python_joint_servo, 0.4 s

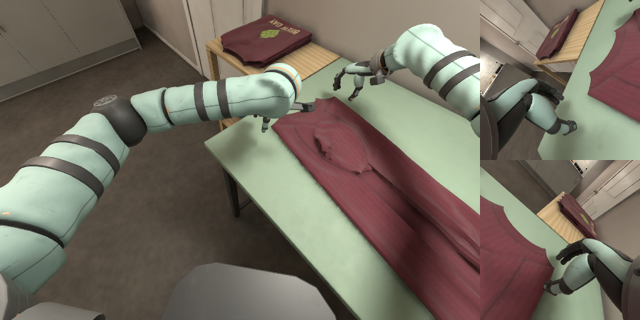R joints 84 46 -61 48 111 -63 -6, 724 -222 64, 0 0 -100, 80 61 0, 46, tips 13 10 104, 18 68 105, 3 69 105. L joints 83 29 -62 96 85 -129 139, 562 24 75, 0 1 -100, -94 -34 0, 45, tips 13 -10 104, 18 -68 105, 3 -68 105. Torso joints 175. Base. Camera 183 12 476, 52 11 -85, 15 -99 -3
right.servo_j([1.464, 0.797, -1.066, 0.845, 1.943, -1.096, -0.105])
right.gripper.move(0.046)
right.move_thumb(0.013, 0.010, 0.104)
right.move_index(0.018, 0.068, 0.105)
right.move_middle(0.003, 0.069, 0.105)
left.servo_j([1.453, 0.506, -1.084, 1.674, 1.481, -2.256, 2.434])
left.gripper.move(0.045)
left.move_thumb(0.013, -0.010, 0.104)
left.move_index(0.018, -0.068, 0.105)
left.move_middle(0.003, -0.068, 0.105)
torso.move(0.175)
base.move(0.000, 0.000, 0.000)

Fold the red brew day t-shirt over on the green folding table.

right.servo_j([1.452, 0.790, -1.064, 0.838, 1.937, -1.083, -0.117])
right.move_thumb(0.013, 0.010, 0.105)
left.servo_j([1.498, 0.325, -1.101, 1.411, 1.368, -2.161, 2.367])
left.move_middle(0.004, -0.068, 0.105)
